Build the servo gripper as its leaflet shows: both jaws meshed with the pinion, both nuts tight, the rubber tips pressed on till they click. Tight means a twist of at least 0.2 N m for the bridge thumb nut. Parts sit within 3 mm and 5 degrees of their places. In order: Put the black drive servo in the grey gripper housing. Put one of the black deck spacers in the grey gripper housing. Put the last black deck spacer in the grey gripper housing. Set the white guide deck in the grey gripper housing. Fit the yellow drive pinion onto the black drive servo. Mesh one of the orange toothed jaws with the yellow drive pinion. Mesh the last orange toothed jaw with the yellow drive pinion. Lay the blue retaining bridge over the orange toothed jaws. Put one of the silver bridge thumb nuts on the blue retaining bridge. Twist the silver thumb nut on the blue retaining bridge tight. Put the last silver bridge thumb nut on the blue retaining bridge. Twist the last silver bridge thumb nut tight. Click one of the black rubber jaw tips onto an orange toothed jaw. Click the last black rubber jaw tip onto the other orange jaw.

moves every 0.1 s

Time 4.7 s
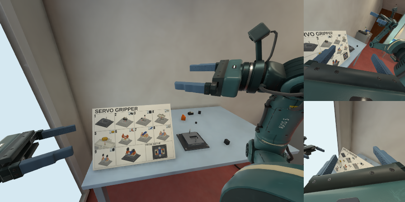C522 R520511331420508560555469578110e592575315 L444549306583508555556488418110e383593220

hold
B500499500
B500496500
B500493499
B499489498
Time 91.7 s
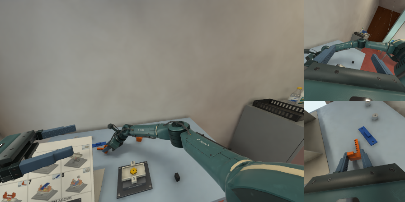C522 R422629369425567501502501600035e524567333 L444549306583508555556488418110e383593220

R500488500
hold
hold
hold
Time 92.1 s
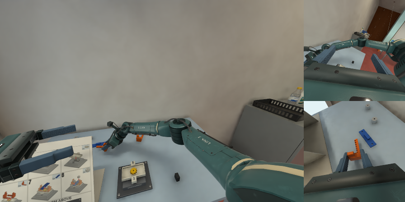C522 R422626369425567501502501600035e525565334 L444549306583508555556488418110e383593220

R506488497
R514476492500499500500
R524471486500497500500
R533475481499496500500
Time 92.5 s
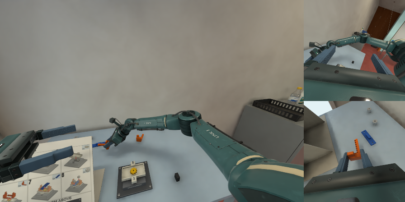C522 R429616365425567500500500600035e534558337 L444549306583508555556488418110e383593220

R539481478499495500500
R542488475500494500500
R543495474500493500500
R544499474500493500500e543493494
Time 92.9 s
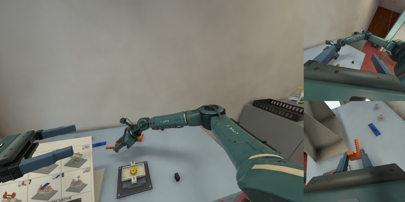C522 R448611354426566494492500600035e555552337 L444549306583508555556488418110e383593220

R544500474500493500500e542496491
R543500474500493500500
R541502476500493499500
R537502478499494499500
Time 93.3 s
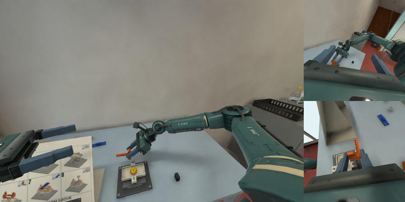C522 R467611344427567487482499598035e574550332 L444548306583508555556488418110e383593220

R532502481499495500500
R527503484500496500500
R521504488500497500500
R516506491
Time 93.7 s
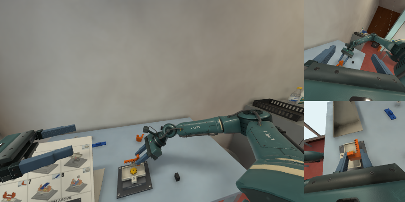C522 R478613337427567483477499597035e585551326 L444548306583508555556488418110e383593220

R511507494
R507508496
R503508498
R501506500
